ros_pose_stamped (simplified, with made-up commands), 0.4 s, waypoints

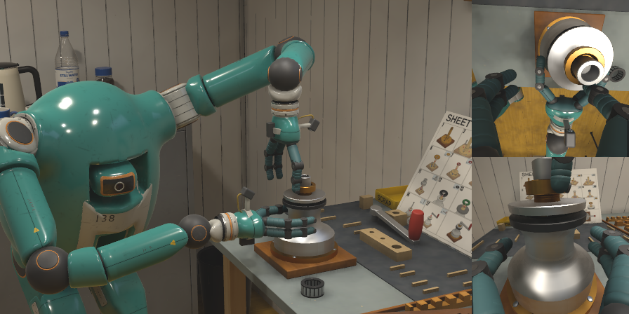R 535 197 102, 37 93 -1, 93 -37 1, 105, tips 0 -61 146, 12 61 147, -12 61 147. L 494 204 178, -1 1 -100, 94 -34 -1, 89, tips 0 53 146, 12 -53 147, -12 -53 147. Base. Camera 1582 -923 659, -72 65 -26, 67 74 -2
right_pose: {position: {x: 0.5353, y: 0.1972, z: 0.1023}, orientation: {x: -0.586, y: -0.400, z: -0.584, w: 0.394}}
right_gripper: {position: 0.1047}
right_thumb: {thumb_x: 0.0000, thumb_y: -0.0612, thumb_z: 0.1458}
right_index: {index_x: 0.0115, index_y: 0.0606, index_z: 0.1466}
right_middle: {middle_x: -0.0115, middle_y: 0.0606, middle_z: 0.1466}
left_pose: {position: {x: 0.4942, y: 0.2043, z: 0.1781}, orientation: {x: -0.819, y: -0.573, z: 0.000, w: 0.005}}
left_gripper: {position: 0.0889}
left_thumb: {thumb_x: 0.0000, thumb_y: 0.0533, thumb_z: 0.1458}
left_index: {index_x: 0.0115, index_y: -0.0529, index_z: 0.1468}
left_middle: {middle_x: -0.0115, middle_y: -0.0526, middle_z: 0.1465}
base: {forward: 0.0000, left: 0.0000, turn_left: 0.000}

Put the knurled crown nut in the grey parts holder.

right_pose: {position: {x: 0.5393, y: 0.2089, z: 0.1015}, orientation: {x: -0.587, y: -0.400, z: -0.584, w: 0.393}}
right_gripper: {position: 0.1046}
right_thumb: {thumb_x: 0.0000, thumb_y: -0.0614, thumb_z: 0.1458}
right_index: {index_x: 0.0115, index_y: 0.0602, index_z: 0.1467}
right_middle: {middle_x: -0.0115, middle_y: 0.0602, middle_z: 0.1467}
left_pose: {position: {x: 0.5132, y: 0.2248, z: 0.1775}, orientation: {x: -0.818, y: -0.575, z: 0.000, w: 0.004}}
left_gripper: {position: 0.0914}
left_thumb: {thumb_x: 0.0000, thumb_y: 0.0547, thumb_z: 0.1457}
left_index: {index_x: 0.0115, index_y: -0.0526, index_z: 0.1465}
left_middle: {middle_x: -0.0115, middle_y: -0.0529, middle_z: 0.1465}
base: {forward: -0.0002, left: 0.0001, turn_left: 0.000}
